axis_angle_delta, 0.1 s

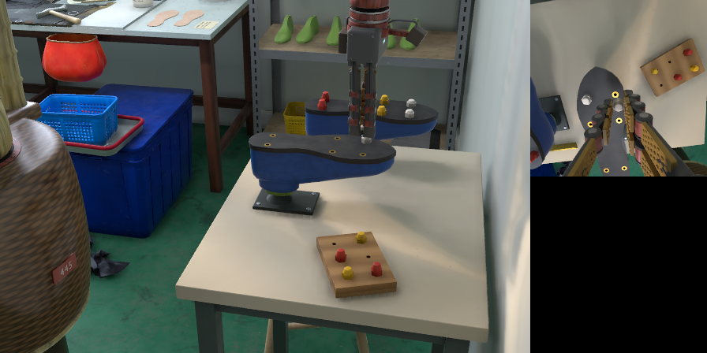R 616 355 201, 0 0 -100, 6 -100 0, 16. Camera 907 -718 697, -36 80 -48, 92 40 -3

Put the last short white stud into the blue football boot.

position: -0.2 0.6 0.0; rotation: 0.03 0.00 1.00 15.0; gripper: 0.0
